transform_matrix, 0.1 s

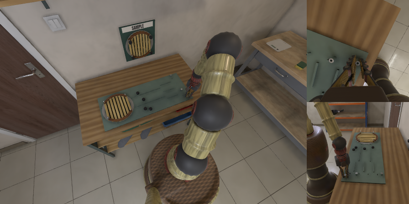R 460 -367 33, 0 0 -100, -92 -38 0, 13. Camera 39 158 939, 46 -21 -86, -41 -91 0
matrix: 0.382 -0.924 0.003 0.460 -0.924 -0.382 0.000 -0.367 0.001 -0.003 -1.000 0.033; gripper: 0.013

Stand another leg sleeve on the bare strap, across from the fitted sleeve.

matrix: 0.382 -0.924 0.004 0.461 -0.924 -0.382 0.000 -0.366 0.002 -0.003 -1.000 0.044; gripper: 0.009
